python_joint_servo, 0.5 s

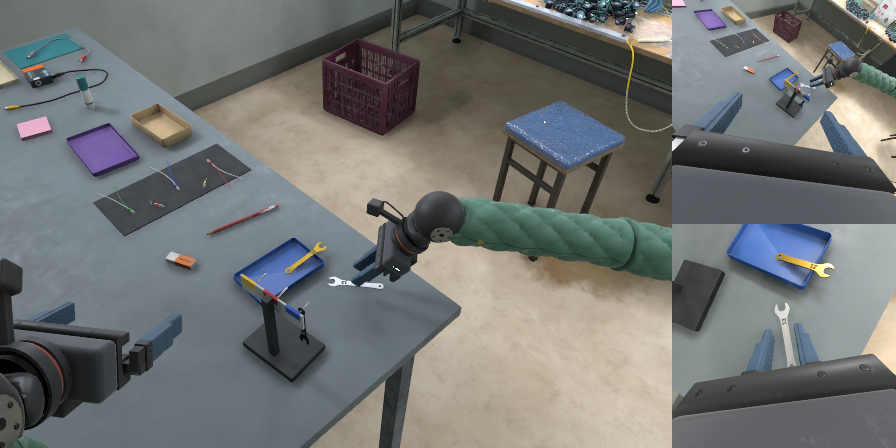R joints 66 29 -65 91 -117 63 -171, 931 13 37, 43 47 -77, 74 -67 0, 29. L joints 52 31 13 105 72 -110 166, 780 447 382, 59 -61 -53, -70 -71 4, 110. Torso joints 528. Camera 361 462 851, 60 -41 -69, -57 -82 0
right.servo_j([1.155, 0.500, -1.140, 1.589, -2.041, 1.092, -2.992])
right.gripper.move(0.029)
left.servo_j([0.902, 0.538, 0.221, 1.833, 1.257, -1.913, 2.898])
left.gripper.move(0.110)
torso.move(0.528)

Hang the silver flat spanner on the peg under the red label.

right.servo_j([1.147, 0.495, -1.145, 1.581, -2.052, 1.080, -2.988])
right.gripper.move(0.026)
